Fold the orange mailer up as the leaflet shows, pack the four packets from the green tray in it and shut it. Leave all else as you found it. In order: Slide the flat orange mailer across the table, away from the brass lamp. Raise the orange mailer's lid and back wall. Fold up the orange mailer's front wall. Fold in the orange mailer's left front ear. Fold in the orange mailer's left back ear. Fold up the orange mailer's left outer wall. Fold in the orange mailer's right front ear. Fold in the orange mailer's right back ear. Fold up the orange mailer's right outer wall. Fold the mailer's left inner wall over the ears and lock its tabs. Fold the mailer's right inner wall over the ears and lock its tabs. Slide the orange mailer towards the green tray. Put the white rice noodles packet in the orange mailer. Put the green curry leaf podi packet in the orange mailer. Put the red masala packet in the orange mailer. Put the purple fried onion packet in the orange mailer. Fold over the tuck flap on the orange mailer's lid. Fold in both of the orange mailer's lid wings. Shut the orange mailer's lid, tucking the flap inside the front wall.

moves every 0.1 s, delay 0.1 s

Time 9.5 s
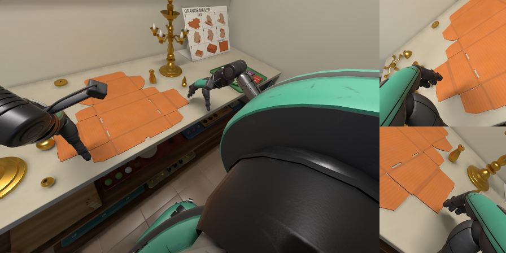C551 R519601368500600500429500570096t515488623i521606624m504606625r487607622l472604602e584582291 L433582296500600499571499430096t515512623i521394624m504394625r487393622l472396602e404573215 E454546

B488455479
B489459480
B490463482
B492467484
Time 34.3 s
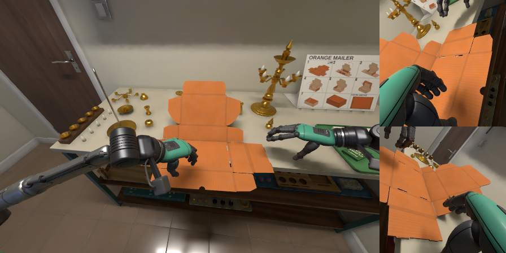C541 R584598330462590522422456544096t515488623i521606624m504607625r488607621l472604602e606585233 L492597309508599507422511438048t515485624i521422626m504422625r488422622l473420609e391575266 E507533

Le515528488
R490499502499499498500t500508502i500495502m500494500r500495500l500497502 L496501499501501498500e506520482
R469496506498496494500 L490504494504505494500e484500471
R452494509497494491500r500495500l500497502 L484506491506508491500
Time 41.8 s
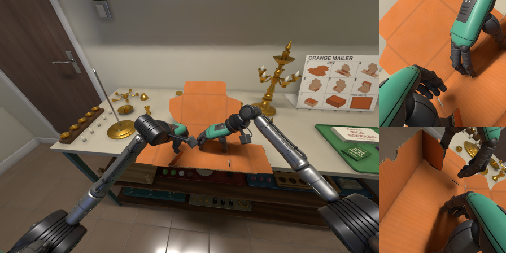C541 R521613342499600502402498521084t514497625i521594626m504598625r488599622l472599605e582584267 L484600337502600505456505410045t516482624i521422626m504422625r488422622l473420609e416595267 E507533

L462490524488508499500t499502500
Rt501500500i500502499 L463495538485501496500
Rm500500501 L464499545484496495500
L467502546484494495500
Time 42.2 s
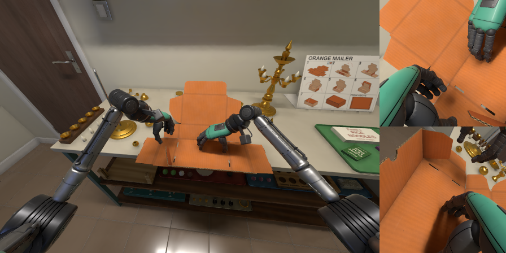C541 R521613342499600502402498521085t514496625i521596626m504597625r488599622l472599605e582584267 L468596349505599486448490415047t515484624i521422626m504422625r488422622l473420609e414587277 E507533

R502511499m500501501 L472507543484493494500
Ri500501500 L478513540484493494500
L487524534484492494500
L498531525485492494500
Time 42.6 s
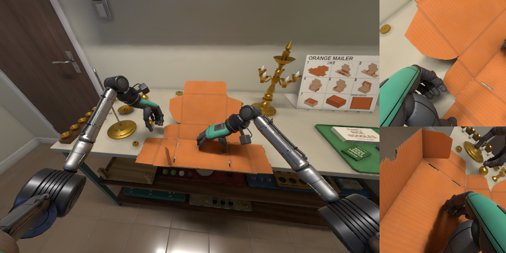C541 R521613342499600502402498521087t515496624i521598625m504597625r488599622l472599605e582584267 L457601367519590460456471415047t515484624i521422626m504422625r488422622l473420609e420577289 E507533

L514523510492495497500
L525510497
L520498484503502502500
L509489477506505502500
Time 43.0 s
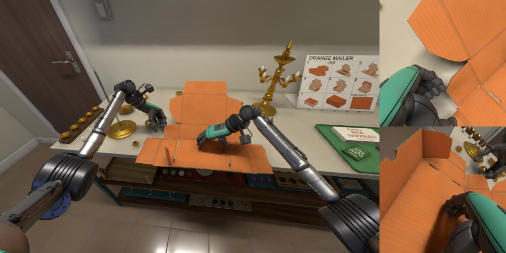C541 R521613342499600502402498521087t515496624i521598625m504597625r488599622l472599605e582584267 L463606367523586454458466416047t515484624i521422626m504422625r488422622l473420609e424578289 E507533

L504487477509507503500
L506489479512508503500i501501499
L509492480514508503500i501502499
L510494482514508503500
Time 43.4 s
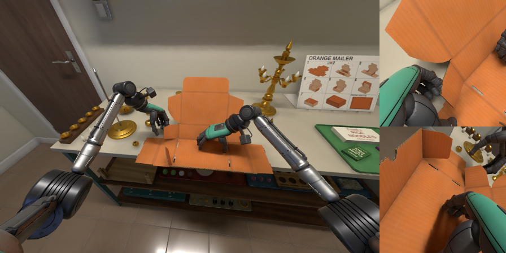C541 R521613342499600502402498521087t515496624i521598625m504597625r488599622l472599605e582584267 L466601357515593467451478416048t515484624i521421625m504422625r488422622l473420609e418585281 E507533

L512496485514507503500
L514498487514506502500
L516500489515504502500
L518502491516502502500i501501501
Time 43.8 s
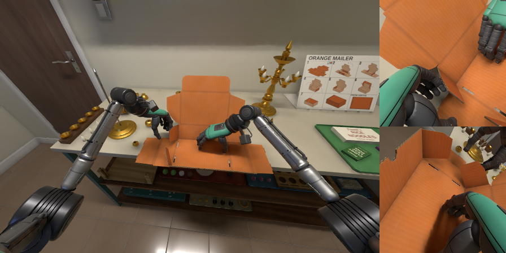C541 R521613342499600502402498521087t515496624i521598625m504597625r488599622l472599605e582584267 L471600351508599488443495418047t515484624i521423625m504422625r488422622l473420609e415590273 E507533

L523506493515499501500
L528509496513496500500
L531512501509492500500
L529513504504490499500i500499500
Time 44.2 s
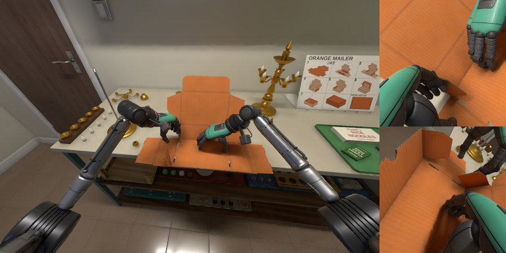C541 R521613342499600502402498521087t514496624i521598625m504597625r488599622l472599605e582584267 L483603350506599511448513416046t515484624i522424626m504422625r488422622l473420609e418596268 E507533

L518509504501493499500
L505503503501498499500
L490493503503505498500i500498500
L478486503505510497500
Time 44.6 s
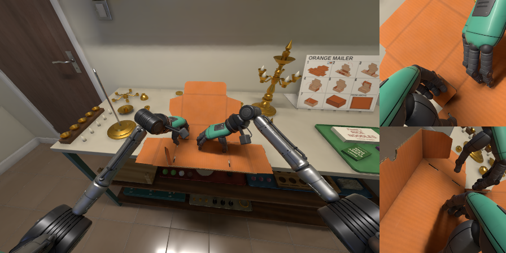C541 R521613342499600502402498521087t515496625i521598625m504597625r488599622l472599605e582584267 L486604350508599514451516414047t515484624i521423626m504422625r488422622l473420609e419597267 E507533

L473484504506512496500i499498500e476495490
L472488505506512496500
L473492506506512495500i499500500
L474495506505512495500
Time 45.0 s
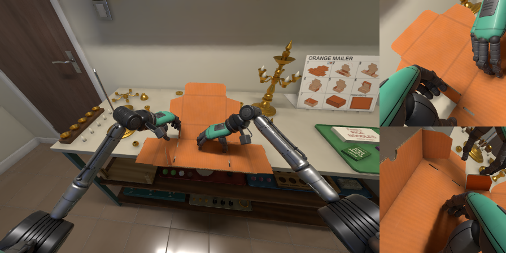C541 R521613342499600502402498521087t515496624i521598625m504597625r488599622l472599605e582584267 L476598352516597520439526425047t515484624i521422626m504422625r488422622l473420609e409594262 E507533

L483497505503507497500i501501500
hold
hold
hold
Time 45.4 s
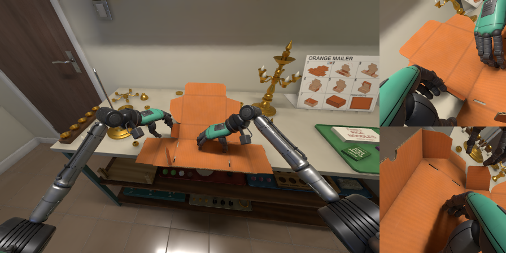C541 R521613342499600502402498521087t515496624i521598625m504597625r488599622l472599605e582584267 L470597353522595523434531432047t515484624i521422626m504422625r488422622l473420609e406593261 E507533

hold
hold
L488499485501508501500t500503500i500496500m500497500r500497500l500496500
L476497468503515501500t500509500i500491500m500491500r500491500l500491500
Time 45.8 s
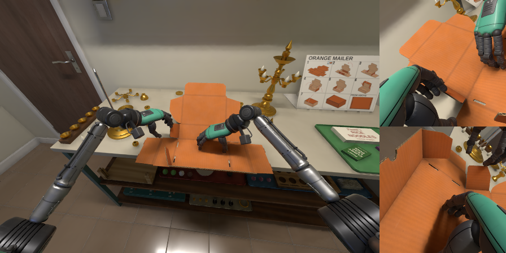C541 R521613342499600502402498521087t515496624i521598625m504597625r488599622l472599605e582584267 L470596352522595522433531432047t515484624i521422626m504422625r488422622l473420609e403592259 E507533

L470496461503518500500t500514500i500486500m500486500r500486500l500489499
L470497461503519500500t500513500i500488500m500488500r500488500l500492498e478493467
L471500462504518499500t500508500l500494498
L473505462504517497500r500497500
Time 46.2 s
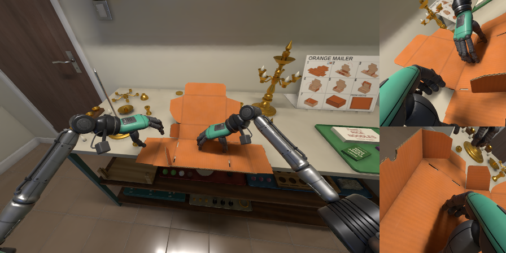C541 R521613342499600502402498521087t514496624i521598625m504597625r488599622l472599605e582584267 L457594336528594522418535454075t515498625i522408626m504408625r488408622l473409609e394589244 E507533

L478514464505514493500
L482523468507510489500
L484528470508508486500
L486530472507507485500
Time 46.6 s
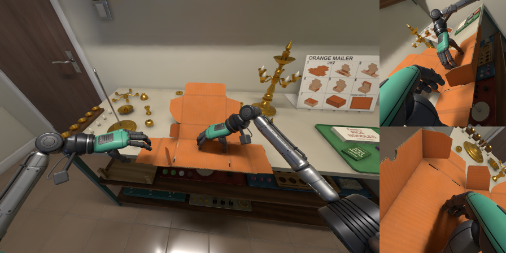C541 R521613342499600502402498521087t515496624i521598625m504597625r488599622l472599605e582584267 L448601321543587525417549474078t515500625i522407626m504407625r488406622l472405607e398594224 E507533

L490535475507506485500
L493541478507505485500
L499549484506501486500
L504555491505498487500
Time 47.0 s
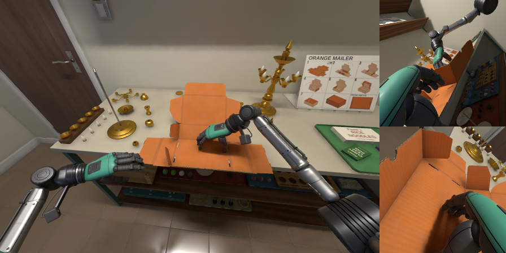C541 R521613342499600502402498521087t515496624i521598625m504597625r488599622l472599605e582584267 L445615310563571531429569486078t515500625i522407626m504407625r488406622l472405607e411600214 E507533

L507558495504497487500
L509554499503496488500
L512532514502495492500
L514509529500495497500
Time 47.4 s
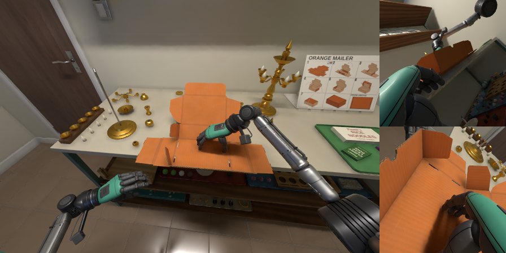C541 R521613342499600502402498521087t515496624i521598625m504597625r488599622l472599605e582584267 L449638309574556539445582487078t515500625i522407626m504407625r488406622l472405607e421605218 E507533

L513499537500496499500
L512495536500496499500
L507483523500500499500
L503469509500505500500
